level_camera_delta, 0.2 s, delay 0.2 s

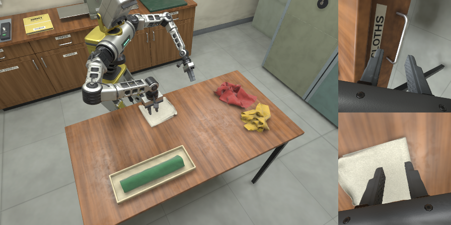R -87 933 805, 0 100 0, -87 0 -50, 32. L 186 1072 1245, 33 66 -68, -28 75 59, 35. Base. Camera 1845, 0 76 65, 100 -1 0

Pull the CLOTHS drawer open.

R500500500 L514542473505500502495 B500500500
